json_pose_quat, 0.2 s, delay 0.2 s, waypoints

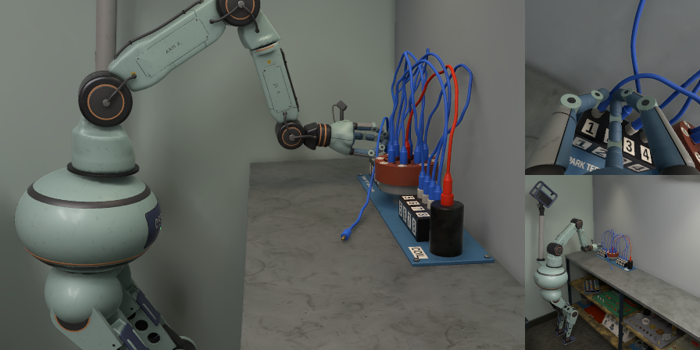R 649 149 107, 99 8 -15, 9 -100 3, 5, tips 0 -15 147, 9 4 148, -2 7 142. Base. Camera 331 -1387 432, 0 97 -25, 100 -1 -5
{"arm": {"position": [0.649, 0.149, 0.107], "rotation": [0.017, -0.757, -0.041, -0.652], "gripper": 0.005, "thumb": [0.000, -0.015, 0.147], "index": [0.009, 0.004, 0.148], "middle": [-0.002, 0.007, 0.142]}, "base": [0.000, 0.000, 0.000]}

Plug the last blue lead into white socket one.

{"arm": {"position": [0.651, 0.148, 0.110], "rotation": [0.016, -0.764, -0.042, -0.644], "gripper": 0.000, "thumb": [0.000, 0.001, 0.139], "index": [-0.014, -0.008, 0.133], "middle": [0.004, -0.002, 0.137]}}
